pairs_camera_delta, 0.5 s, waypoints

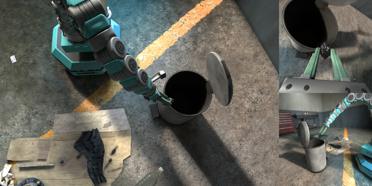R 126 34 895, 61 35 71, 32 71 -62, 31. Camera 1296, 1 -28 -96

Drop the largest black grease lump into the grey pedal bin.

position x=+79 y=-32 z=+67 rotation rx=-3.4 ry=+0.3 rz=-5.4 grip=-5
